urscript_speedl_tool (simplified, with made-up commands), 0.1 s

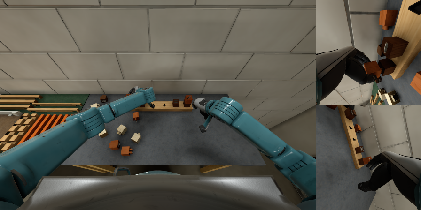R 227 463 307, 35 92 15, -41 1 91, 59, tips 15 10 124, 21 84 125, 4 84 125. L -185 530 470, -75 66 1, 0 1 -100, 34, tips 14 -21 124, 21 -69 125, 4 -70 125. Base. Camera 640, 0 79 61, 100 0 0

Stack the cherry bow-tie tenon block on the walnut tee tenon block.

right: speedl(in_tool([0.000, 0.000, 0.000, 0.00, 0.00, 0.00]), a=5)
right: rq_move(98)
right: set_thumb([0.000, 0.000, 0.000])
right: set_index([0.000, 0.000, 0.000])
right: set_middle([0.000, 0.000, 0.000])
left: speedl(in_tool([0.025, -0.001, 0.025, 0.00, 0.00, 0.00]), a=5)
left: rq_move(202)
left: set_thumb([0.000, 0.000, 0.000])
left: set_index([0.000, 0.000, 0.000])
left: set_middle([0.000, 0.000, 0.000])
set_base([0.000, 0.000, 0.00])
